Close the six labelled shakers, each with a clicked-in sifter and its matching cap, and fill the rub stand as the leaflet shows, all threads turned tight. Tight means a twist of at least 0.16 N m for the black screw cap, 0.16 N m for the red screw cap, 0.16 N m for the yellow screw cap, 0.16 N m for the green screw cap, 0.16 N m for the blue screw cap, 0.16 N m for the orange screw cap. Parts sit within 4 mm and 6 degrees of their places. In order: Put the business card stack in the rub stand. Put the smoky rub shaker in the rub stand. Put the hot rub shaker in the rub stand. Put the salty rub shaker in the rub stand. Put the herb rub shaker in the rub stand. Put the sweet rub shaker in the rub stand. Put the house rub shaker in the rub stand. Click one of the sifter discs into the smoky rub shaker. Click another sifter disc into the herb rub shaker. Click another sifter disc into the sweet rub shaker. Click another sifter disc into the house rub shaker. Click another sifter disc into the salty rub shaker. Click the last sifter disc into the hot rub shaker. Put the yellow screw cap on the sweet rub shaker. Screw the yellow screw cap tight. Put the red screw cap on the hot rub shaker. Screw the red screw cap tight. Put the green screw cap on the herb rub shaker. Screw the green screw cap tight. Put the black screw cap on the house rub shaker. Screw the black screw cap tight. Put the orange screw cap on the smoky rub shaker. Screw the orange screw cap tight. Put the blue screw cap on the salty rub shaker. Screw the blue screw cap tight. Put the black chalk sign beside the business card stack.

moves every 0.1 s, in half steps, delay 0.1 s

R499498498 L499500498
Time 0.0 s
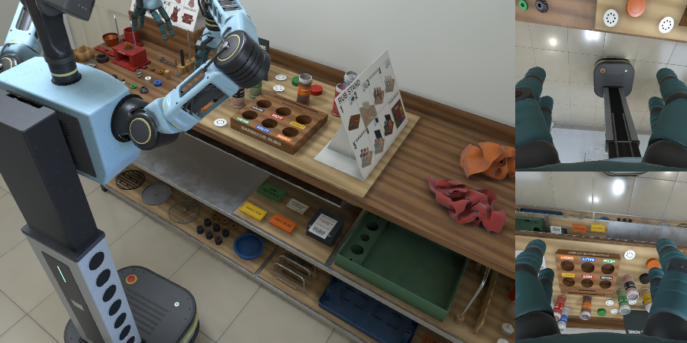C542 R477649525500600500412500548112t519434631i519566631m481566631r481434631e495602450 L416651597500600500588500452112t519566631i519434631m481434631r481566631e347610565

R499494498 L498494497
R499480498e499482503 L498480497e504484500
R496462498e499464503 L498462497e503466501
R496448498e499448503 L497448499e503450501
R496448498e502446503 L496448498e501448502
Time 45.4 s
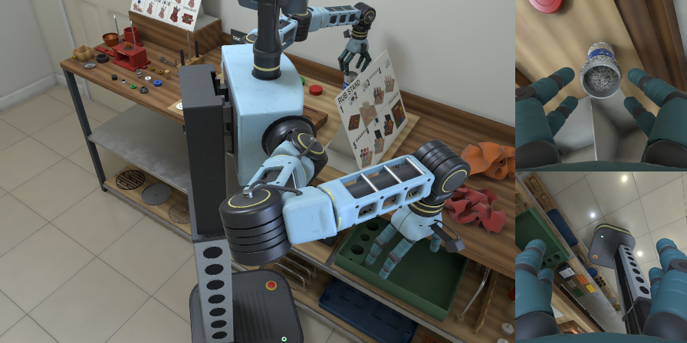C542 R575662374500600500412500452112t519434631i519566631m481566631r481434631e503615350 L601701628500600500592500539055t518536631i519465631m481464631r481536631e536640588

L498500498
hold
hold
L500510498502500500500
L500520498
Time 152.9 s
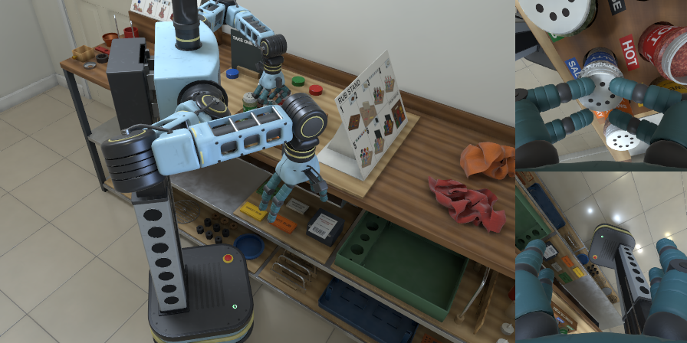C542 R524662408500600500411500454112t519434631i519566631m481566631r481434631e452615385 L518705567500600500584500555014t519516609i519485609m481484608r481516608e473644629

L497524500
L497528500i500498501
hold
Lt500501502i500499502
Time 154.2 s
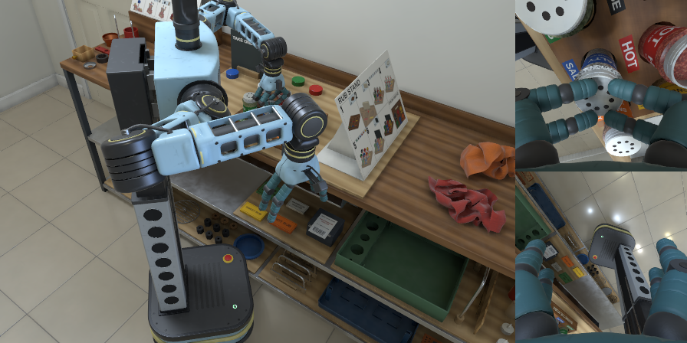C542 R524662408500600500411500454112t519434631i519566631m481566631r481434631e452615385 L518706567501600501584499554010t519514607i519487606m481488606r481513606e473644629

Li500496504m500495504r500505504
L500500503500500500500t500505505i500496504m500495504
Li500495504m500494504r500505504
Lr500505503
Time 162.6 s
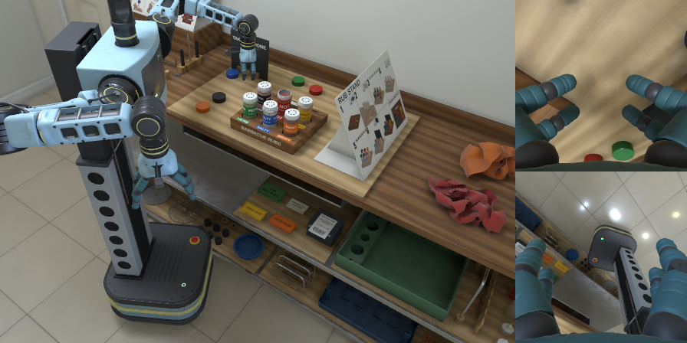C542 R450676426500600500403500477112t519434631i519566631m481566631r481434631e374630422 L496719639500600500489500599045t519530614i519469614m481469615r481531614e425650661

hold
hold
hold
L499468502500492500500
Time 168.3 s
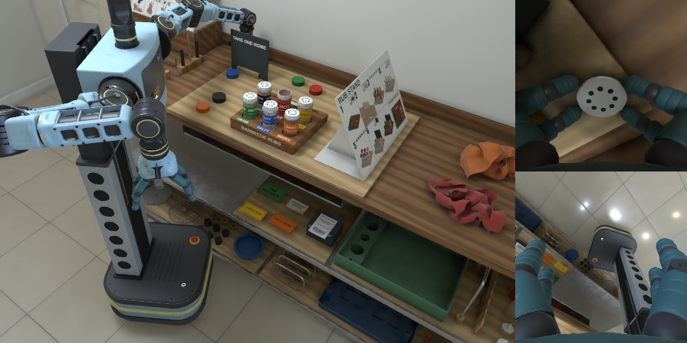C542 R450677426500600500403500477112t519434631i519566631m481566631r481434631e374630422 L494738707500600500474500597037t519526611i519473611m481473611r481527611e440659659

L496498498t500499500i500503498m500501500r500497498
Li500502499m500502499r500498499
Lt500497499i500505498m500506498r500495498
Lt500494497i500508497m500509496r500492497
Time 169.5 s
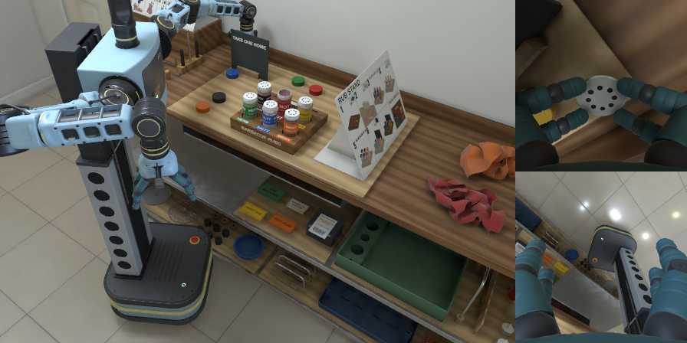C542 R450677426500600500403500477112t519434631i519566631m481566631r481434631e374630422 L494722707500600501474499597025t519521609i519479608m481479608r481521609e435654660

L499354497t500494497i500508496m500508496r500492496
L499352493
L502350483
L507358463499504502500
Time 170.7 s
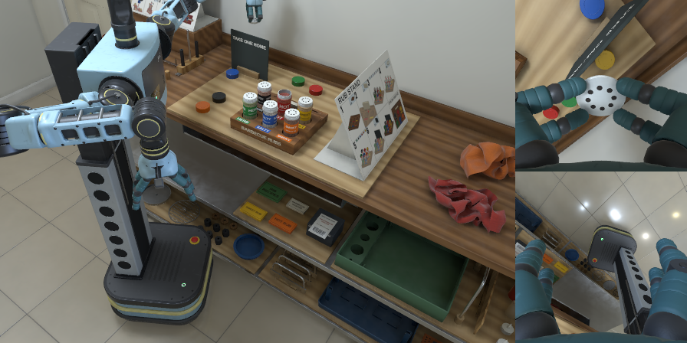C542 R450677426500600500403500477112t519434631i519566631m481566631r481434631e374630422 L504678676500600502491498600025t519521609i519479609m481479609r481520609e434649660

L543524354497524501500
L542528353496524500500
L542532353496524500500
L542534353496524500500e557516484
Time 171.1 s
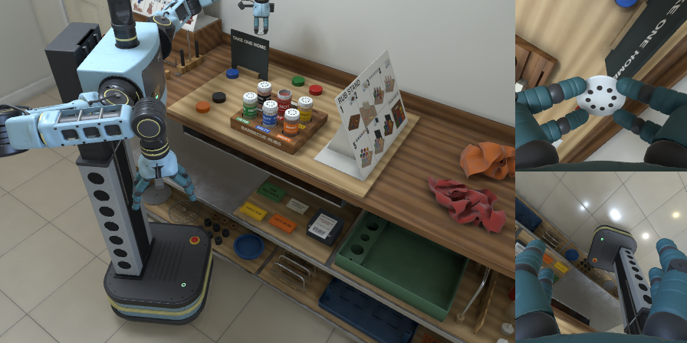C542 R450677426500600500403500477112t519434631i519566631m481566631r481434631e374630422 L511681654500600502503498600025t519521609i519479609m481479609r481520609e440652659

L543534354497526501500e565516479
L543532354497526501500e574516470
L542532355498526499500e580522462
L542532355498524499500
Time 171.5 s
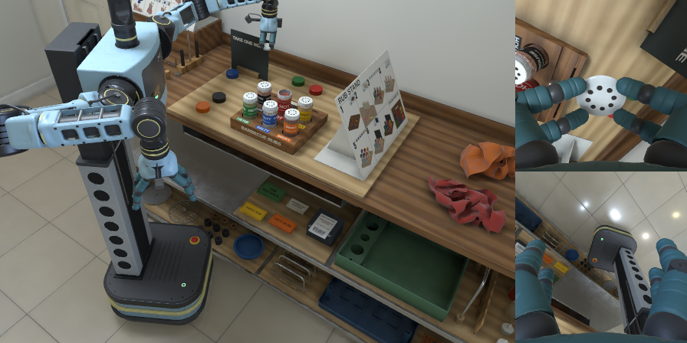C542 R450677426500600500403500477112t519434631i519566631m481566631r481434631e374630422 L518687632499600501516499599025t519521609i519479609m481479609r481520609e451655655

L540534356498524499500
L540536356498524499500
L541538359498524499500
L539540363498524499500
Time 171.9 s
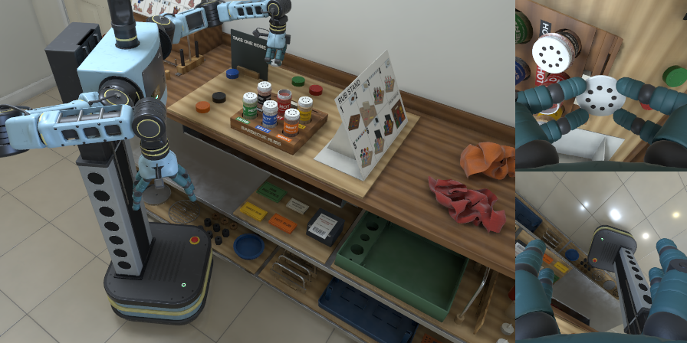C542 R450677425500600500403500477112t519434631i519566631m481566631r481434631e373630422 L525692609499600501529499596025t519521609i519479609m481480609r481520609e465659646

L537542371498522499500
L529546396498520499500
L519548427498516499500
L509536460
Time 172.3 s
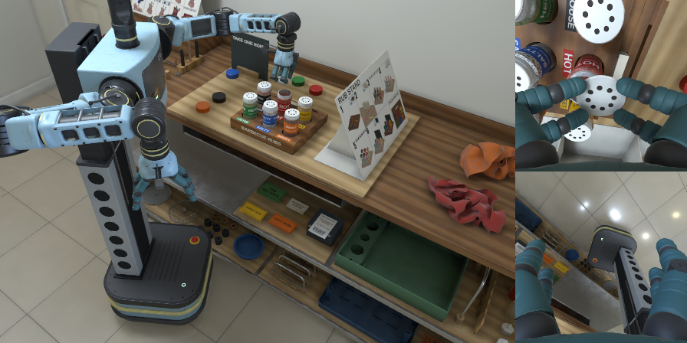C542 R450677425500600500403500477112t519434631i519566631m481566631r481434631e373630422 L531699590499600501540499592025t519521609i519479609m481480609r481520609e474663636

hold
hold
hold
hold
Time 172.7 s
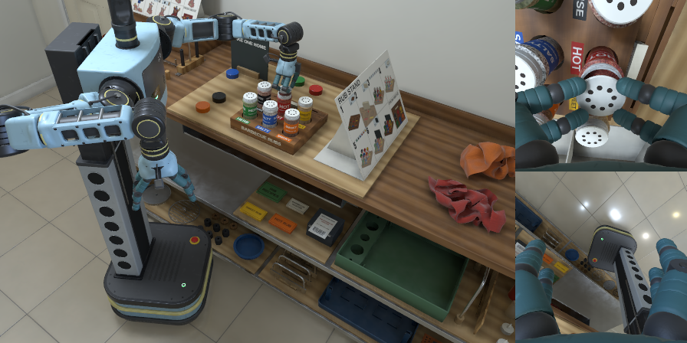C542 R450677425500600500403500477112t519434631i519566631m481566631r481434631e373630422 L532702587499600501543500590025t519521609i519479609m481480609r481520609e475664634

hold
hold
hold
L498500504
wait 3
L497506501
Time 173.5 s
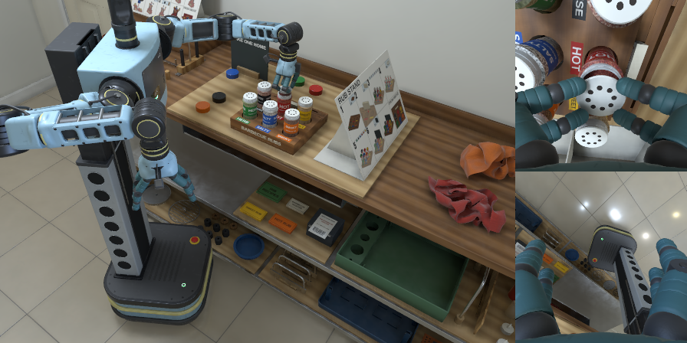C542 R450677425500600500403500477112t519434631i519566631m481566631r481434631e373630422 L532703587499600501543500590025t519521609i519479609m481480609r481520609e475664635

L497514501
L497522501
L497522501
L497516501
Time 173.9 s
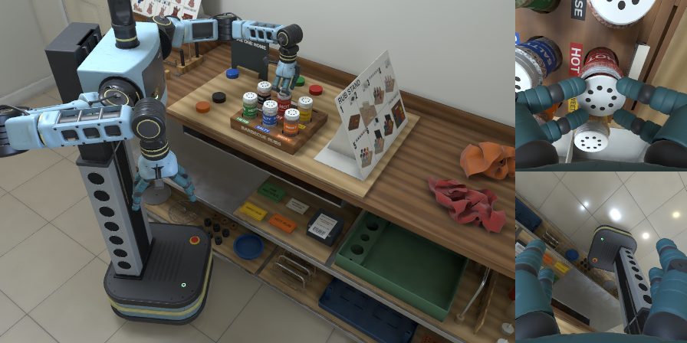C542 R450677425500600500403500477112t519434631i519566631m481566631r481434631e373630422 L532705587499600500543500590025t519521609i519479609m481480609r481520609e474665635

hold
Lt500497498i500506497m500505497r500495497
Lt500501500i500500499m500499500r500501500
L499502502t500504501i500496501m500496501r500505501
Lt500505501i500495501m500495501
Lt500505502i500494502m500494502r500506502
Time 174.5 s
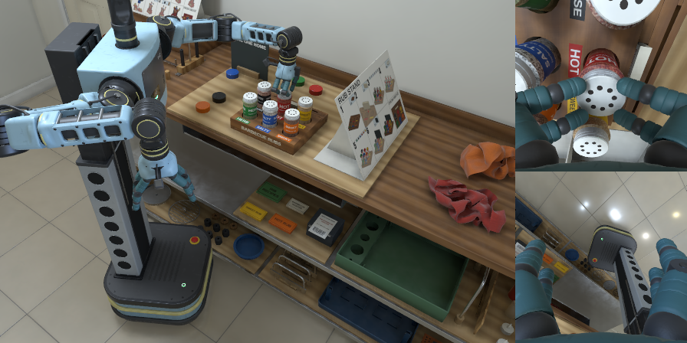C542 R450677425500600500403500477112t519434631i519566631m481566631r481434631e373630422 L532706587500600501543500590028t519522609i519478608m481478608r481522608e474665635

Lt500504501m500496501
Lt500504502i500499501m500499501r500501501
L499500502
L499494502
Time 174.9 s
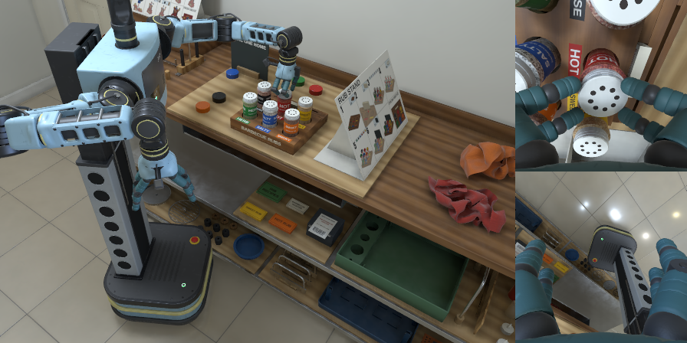C542 R450677425500600500403500477112t519434631i519566631m481566631r481434631e373630422 L532706587500600501543499590035t519525609i519474610m481474610r481526610e474665635

L497488501t500496500i500505499m500505499r500495499
L497486501t500495500i500509499m500509499r500490499
Lt500499499i500501499m500501499r500499499
Lt500496498i500506497m500506497r500495497
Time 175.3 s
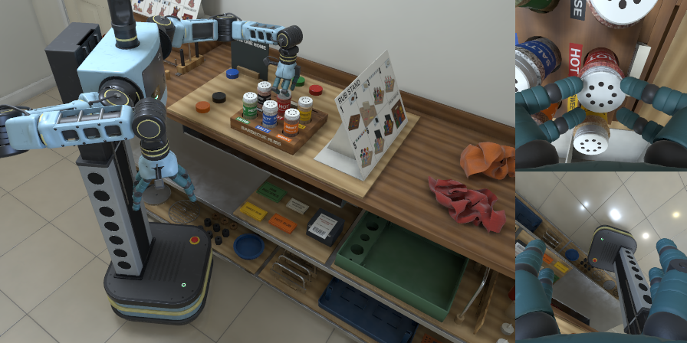C542 R450677425500600500403500477112t519434631i519566631m481566631r481434631e373630422 L532705587499600501543500590026t519522610i519479610m481479609r481520610e475664635

Lt500498499i500501499m500501499r500499499
Lt500496498i500505498m500505498r500494498
L499500502t500495498i500507497m500507497r500493497
Lt500500501i500500501m500500501r500500501
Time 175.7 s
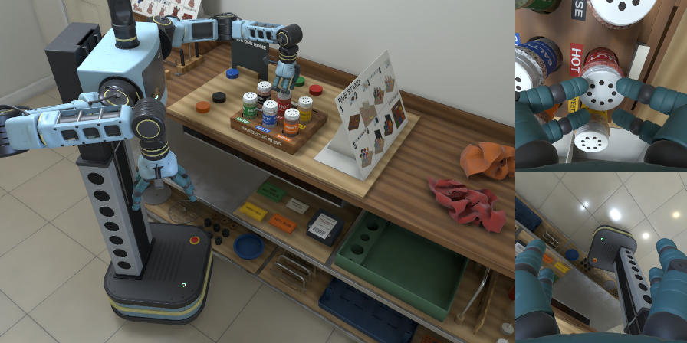C542 R450677425500600500403500477112t519434631i519566631m481566631r481434631e373630422 L532704587499600501543500590021t519519608i519482608m481482608r481517608e475664635

Lt500498500i500502500m500502500r500498500
Lt500499501i500499502m500499502r500501502
Li500502500m500502500r500498500
Lt500497499i500505498m500505498r500495498
Lt500499500i500501500m500501500r500499500
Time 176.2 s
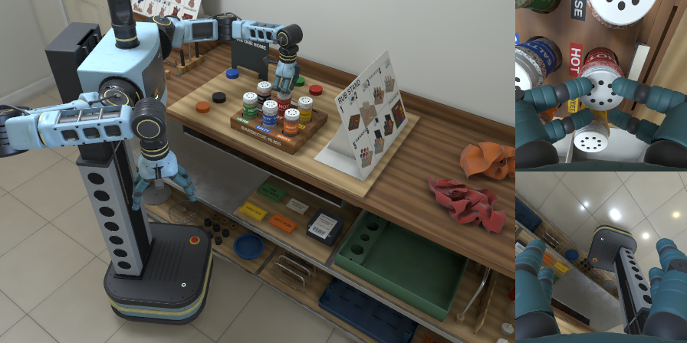C542 R450677425500600500403500477112t519434631i519566631m481566631r481434631e373630422 L532704587499600501543500590013t519516608i519487607m481487607r481513607e475664635

L497506501t500500501i500498501m500498501r500502501
L497512501i500497502m500497502
L497520501
L499522502r500501501
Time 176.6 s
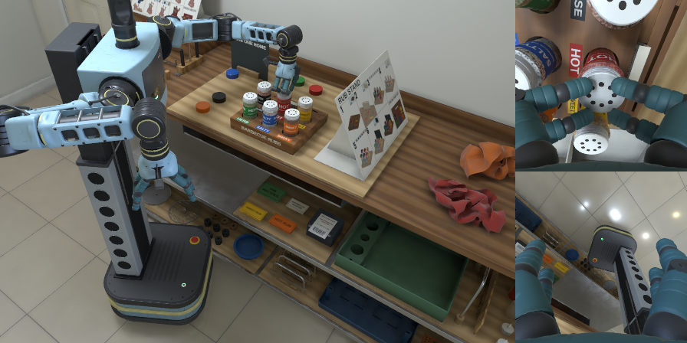C542 R450677425500600500403500477112t519434631i519566631m481566631r481434631e373630422 L532705587500600500543500590015t519516609i519485608m481485608r481515608e474665635

L499524502
L499528502
L499528502m500499502
L499524502t500500502i500499502r500501502
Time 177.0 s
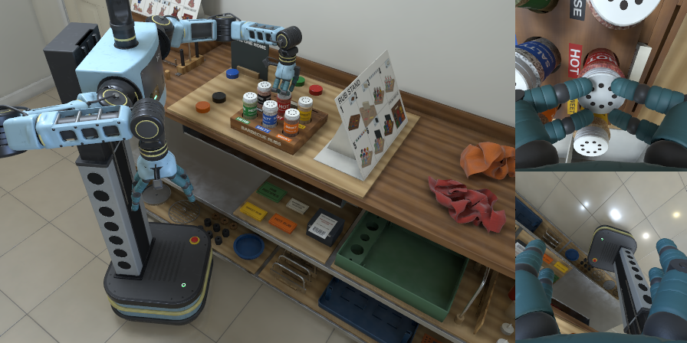C542 R449677425500600500403500477112t519434631i519566631m481566631r481434631e374630422 L532706587500600501543499590015t519516608i519485607m481485607r481515607e474665635

L499518502m500498503
L499512502i500498503r500501503
Lt500500503
Li500498503m500498504r500502503
Li500498503r500502503
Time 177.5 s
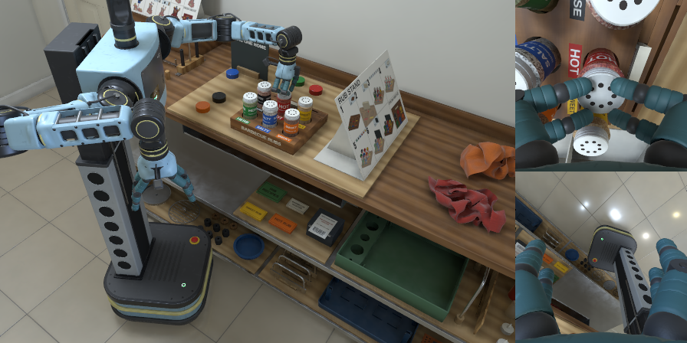C542 R449677425500600500403500477112t519434631i519566631m481566631r481434631e374630422 L532706587500600501543499590015t519516609i519484608m481485608r481515608e474665635

hold
Lt500501502i500498503r500503503
Lt500501502m500497503
L499510502t500507502i500492503m500491503r500509503
L499492502t500518507i500480507m500479507r500521507
L499472506t500521507i500477507m500476507r500524507
L495458527t500520506i500477506m500479506r500523506
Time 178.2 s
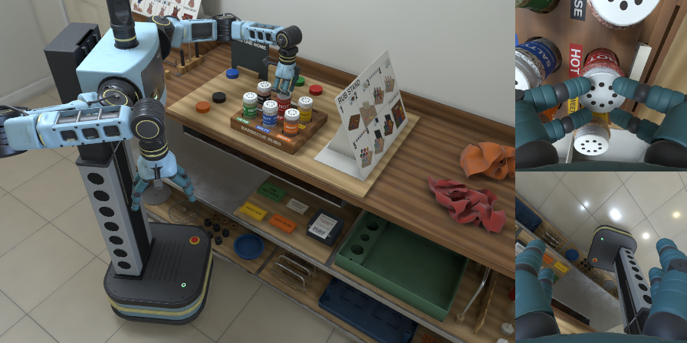C542 R449677425500600500403500477112t519434631i519566631m481566631r481434631e373630422 L532705587500600501543500590031t519524612i519477612m481475613r481524612e475664635

L489450553t500513503i500494501m500496501r500511502
L481450582t500500499i500501499m500501499r500500499
L474454604t500497498i500503498m500503498r500497498
L473462614t500496497r500497498
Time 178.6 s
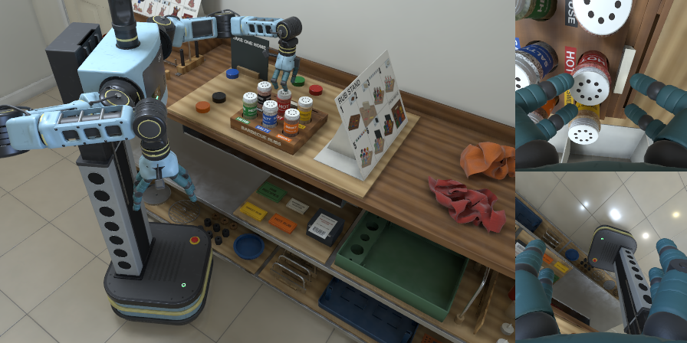C542 R450677425500600500403500477112t519434631i519566631m481566631r481434631e373630422 L530697597500600500543500590048t519533616i519468615m481468615r481532616e470661641

L474470612
L477478598
L481482576
L486488549
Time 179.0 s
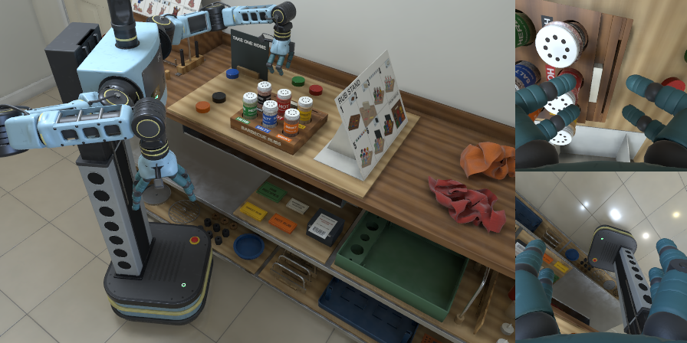C542 R450677426500600500403500477112t519434631i519566631m481566631r481434631e373630422 L527693612500600500543500590045t519530614i519469615m481469614r481531615e462659648

hold
hold
hold
hold
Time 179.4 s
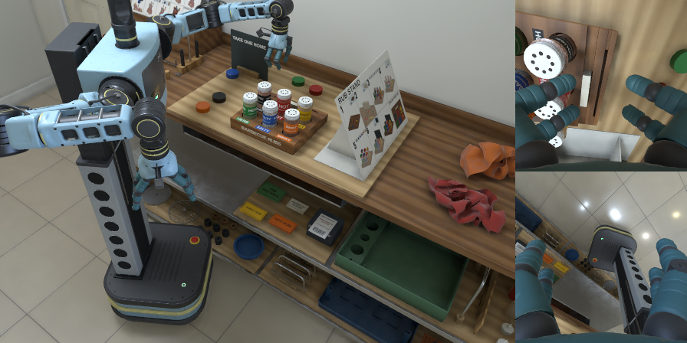C542 R450677425500600500403500477112t519434631i519566631m481566631r481434631e373630422 L526692616499600500543500590045t519530614i519469615m481469614r481531615e460658649

Lt500502502i500499502m500499502r500501502
Lt500510509i500491509m500491509r500509509
Lt500522515i500478515m500478515r500522515
Lt500529514i500469514m500469514r500531514
Lt500524508i500473509m500473509r500527509
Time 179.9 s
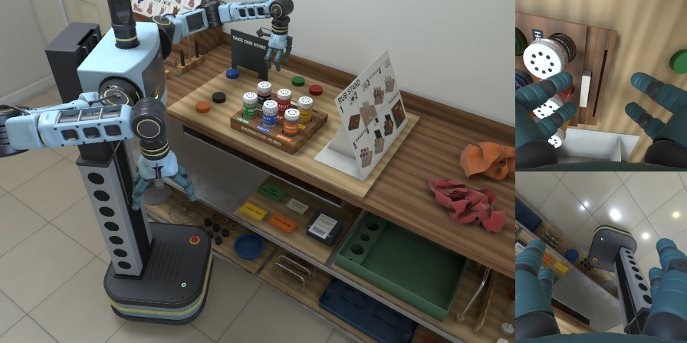C542 R450677425500600500403500477112t519434631i519566631m481566631r481434631e373630422 L525692616499600501543500590073t519546626i519457626m481457625r481544626e460658649

Lm500483503
Lt500506500
Lm500497500
Li500499500r500501500
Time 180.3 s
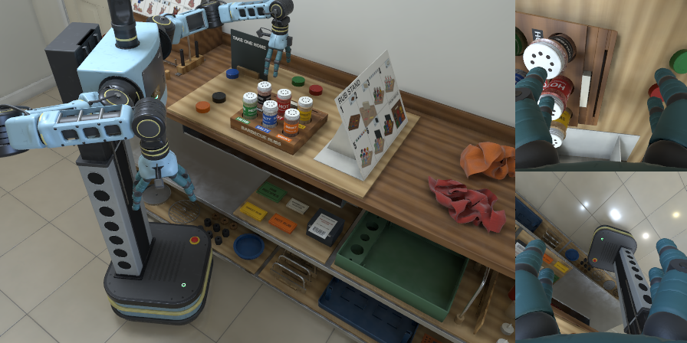C542 R450677425500600500403500477112t519434631i519566631m481566631r481434631e373630422 L526692616499600501543500590112t518565631i519434631m481434631r481566631e460658649

L495492513500512500500t500487500i500512500m500513500r500488500
L492482538500532500500i500512500m500513500r500488500
L487472570500550500500t500488500
L480466600500562500500t500489499i500510499m500511499r500490499
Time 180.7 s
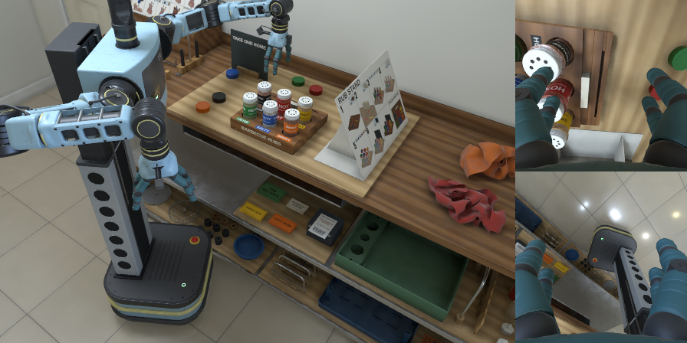C542 R450677425500600500403500477112t519434631i519566631m481566631r481434631e373630422 L525689622500600500558500582090t518552631i519446632m481446631r481554632e458657651

L476466622500568500500t500489500i500510500m500512500r500490500
L473468632501568498500t500495500i500511500r500489500
L473470637501570498500t500496500i500504500m500505500r500496500
L473470637501570498500t500498500i500504500m500503500r500496500
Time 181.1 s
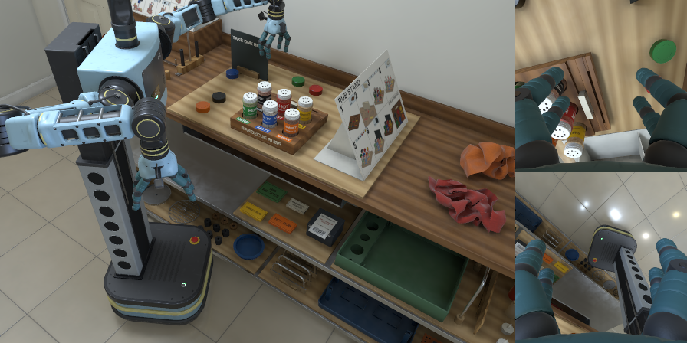C542 R450677426500600500403500477112t519434631i519566631m481566631r481434631e373630422 L521685640500600500581500559073t519544631i519455631m481456631r481545631e450654655

L472470638500570500500t500497500m500503500
L472470638500568500500t500493500i500509500m500510500r500491500
L472472638503568499500t500497500i500503500m500503500r500497500
L472474638503568499500t500501500i500501500m500499500r500499500
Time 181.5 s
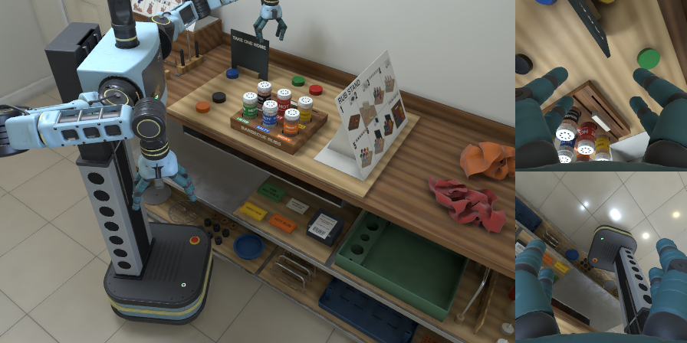C542 R450677426500600500403500477112t519434631i519566631m481566631r481434631e374630422 L518680662500600499597500525062t519539631i519460631m481462631r481540631e446652657

L473484637503570499500
L474498635503570499500
L477524621503564499500
L480554596503554499500
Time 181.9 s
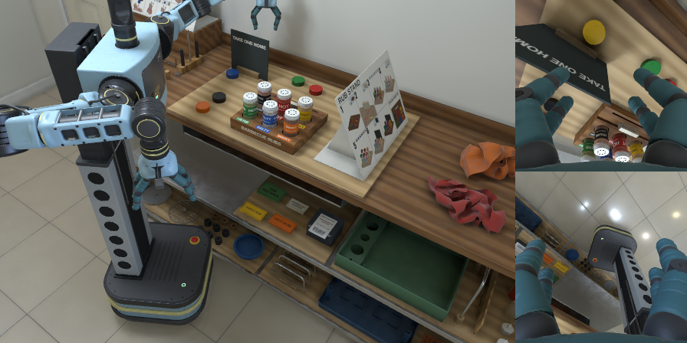C542 R450677426500600500403500477112t519434631i519566631m481566631r481434631e374630422 L513681685500600499599499484067t519542631i519459631m481458631r481541631e447651657

L484586566503538499500
L490612537503522499500
L495628518
L497638505503504499500
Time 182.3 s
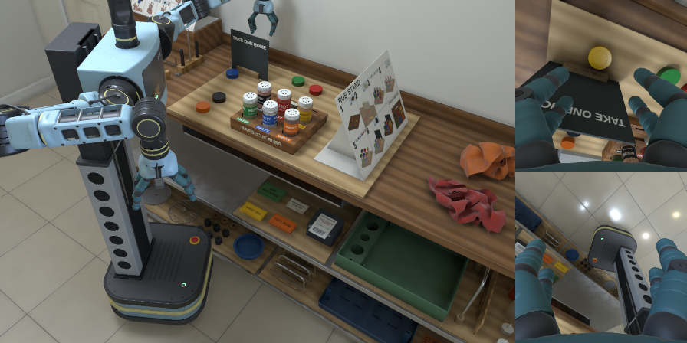C542 R450677426500600500403500477112t519434631i519566631m481566631r481434631e374630422 L512698692500600499596500471067t519542631i519459631m481458631r481541631e445654657

L497638501
L498636499
L497624496
L497604496
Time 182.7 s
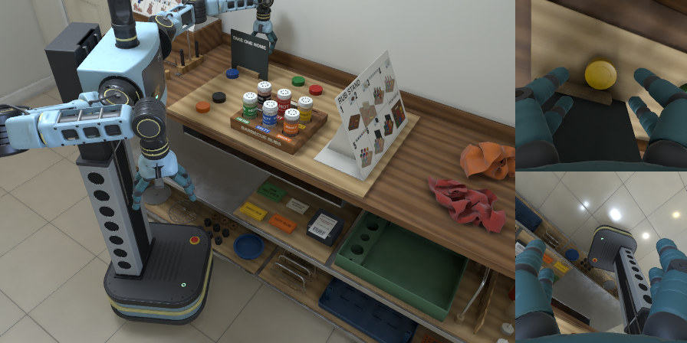C542 R450677426500600500403500477112t519434631i519566631m481566631r481434631e374630422 L512716692500600500596500470067t519542631i519459631m481458631r481541631e444657658

L496576498
hold
hold
hold
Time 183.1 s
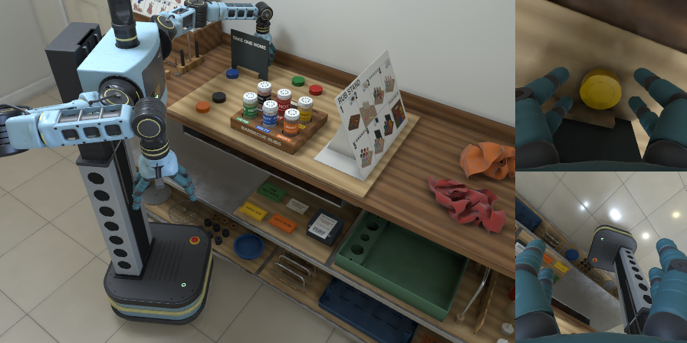C542 R450677426500600500403500477112t519434631i519566631m481566631r481434631e374630422 L512726692500600500596500471067t519542631i519459631m481458631r481541631e445660657

L499500497
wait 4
L499498497
hold
hold
L497512496
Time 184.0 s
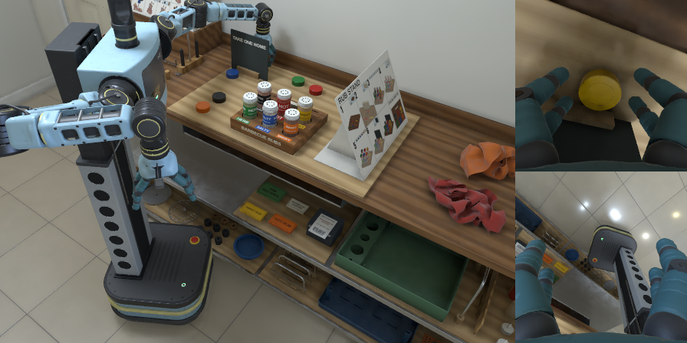C542 R450677426500600500403500477112t519434631i519566631m481566631r481434631e374630422 L512726692500600500596500471067t519542631i519459631m481458631r481541631e445660657

L496524495
L495534497
L496534498
L497524501
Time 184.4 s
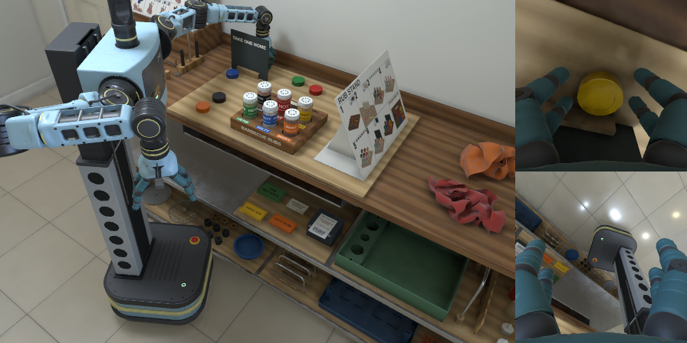C542 R450677426500600500403500477112t519434631i519566631m481566631r481434631e374630422 L512731691500600500596500471067t519542631i519459631m481458631r481541631e445661657

hold
hold
L496500498t500495500i500504500m500505500r500496500
hold
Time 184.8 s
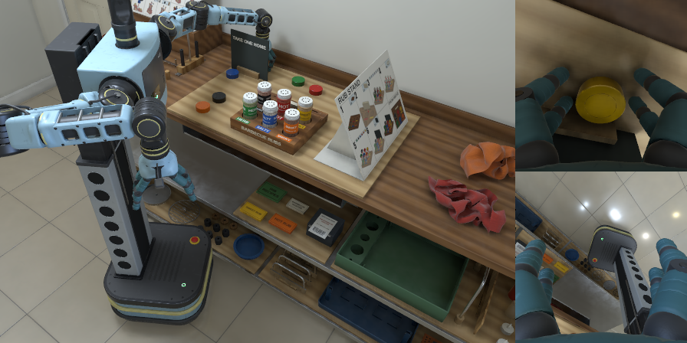C542 R450677426500600500403500477112t519434631i519566631m481566631r481434631e374630422 L512733691500600500596500471064t519540631i519460631m481460631r481540631e445662657

Lt500495500i500504500m500505500r500496500
Lt500495500i500505500m500505500r500495500
Lt500496500i500505500m500505500r500495500
Lt500499500i500501500m500501500r500499500
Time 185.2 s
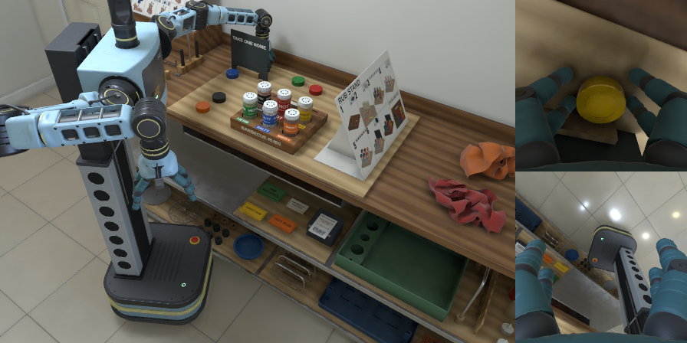C542 R450677426500600500403500477112t519434631i519566631m481566631r481434631e374630422 L512733691500600500596500471054t519535631i519464631m481464631r481536632e445662657

Lt500496500i500507499m500507499r500493499
Lt500490498i500515497m500516497r500484497
Lt500484497i500524494m500525494r500475494
L498492499t500502500i500497500m500502500r500498500
L498482499r500498500
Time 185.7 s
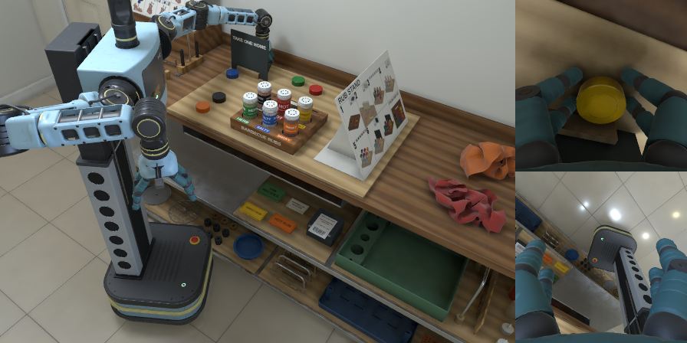C542 R450677426500600500403500477112t519434631i519566631m481566631r481434631e374630422 L512733691500600500596500471026t519523629i519480628m481466631r481534631e445662657

L498456499t500510502i500486503
L498428499
L498394499m500504500r500496499
L498372499r500495500
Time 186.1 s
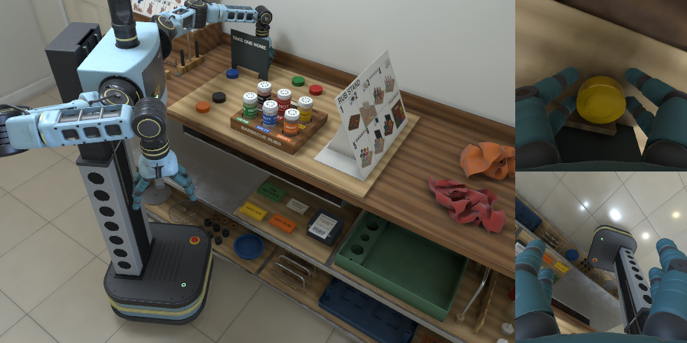C542 R450677426500600500403500477112t519434631i519566631m481566631r481434631e374630422 L512726691501600500596500471049t519533631i519468631m481465631r481535631e443659658

L498356499
L498350499m500505500r500495500
Re500500500 L499348497e518472496
L498350495499498502500m500506500r500494500e527474491
